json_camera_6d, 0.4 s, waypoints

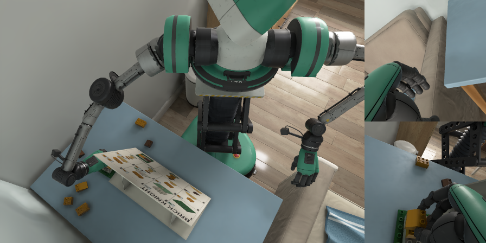R -357 169 1051, -4 26 96, 74 -64 20, 8, tips 16 33 124, 26 72 128, 5 39 112, -10 43 56, -22 42 51. L 450 216 959, 0 60 80, 16 -79 59, 46, tips 15 -17 124, 21 -77 125, 4 -78 125, -12 -78 122, -27 -80 109. Base. Camera 1782, -4 -46 -89
{"right": {"position": [-0.357, 0.169, 1.051], "rotation": [-0.666, -0.726, 0.171, 0.745, -0.635, 0.205], "gripper": 0.008, "thumb": [0.016, 0.033, 0.124], "index": [0.026, 0.072, 0.128], "middle": [0.005, 0.039, 0.112], "ring": [-0.010, 0.043, 0.056], "little": [-0.022, 0.042, 0.051]}, "left": {"position": [0.450, 0.216, 0.959], "rotation": [-0.987, -0.131, 0.095, 0.161, -0.791, 0.591], "gripper": 0.046, "thumb": [0.015, -0.017, 0.124], "index": [0.021, -0.077, 0.125], "middle": [0.004, -0.078, 0.125], "ring": [-0.012, -0.078, 0.122], "little": [-0.027, -0.080, 0.109]}, "base": [0.000, 0.000, 0.000]}

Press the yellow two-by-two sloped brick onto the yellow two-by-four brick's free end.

{"right": {"position": [-0.355, 0.175, 1.063], "rotation": [-0.668, -0.725, 0.169, 0.743, -0.637, 0.206], "gripper": 0.000, "thumb": [0.018, 0.061, 0.112], "index": [0.022, 0.046, 0.119], "middle": [0.006, 0.047, 0.121], "ring": [-0.010, 0.043, 0.056], "little": [-0.021, 0.042, 0.051]}, "left": {"position": [0.450, 0.216, 0.959], "rotation": [-0.987, -0.130, 0.096, 0.162, -0.791, 0.590], "gripper": 0.046, "thumb": [0.015, -0.016, 0.124], "index": [0.021, -0.078, 0.125], "middle": [0.004, -0.078, 0.125], "ring": [-0.012, -0.078, 0.122], "little": [-0.027, -0.080, 0.109]}, "base": [0.000, 0.000, 0.000]}
